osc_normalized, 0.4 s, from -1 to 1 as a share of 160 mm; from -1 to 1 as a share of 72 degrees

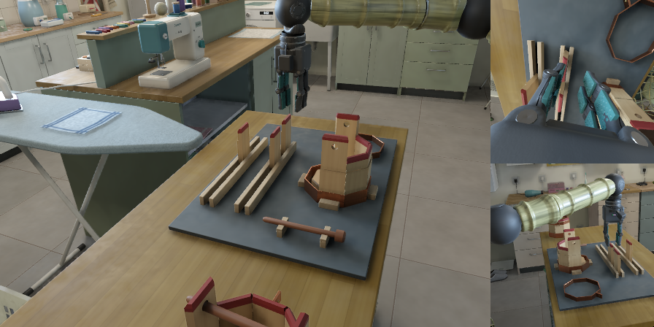R 831 -447 174, -1 1 -100, -96 28 1, 34. Camera 670 530 532, 26 -84 -48, -96 -27 -5

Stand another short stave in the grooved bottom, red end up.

[0.081, -0.036, -0.063, 0.000, 0.006, 0.086, 0.39]
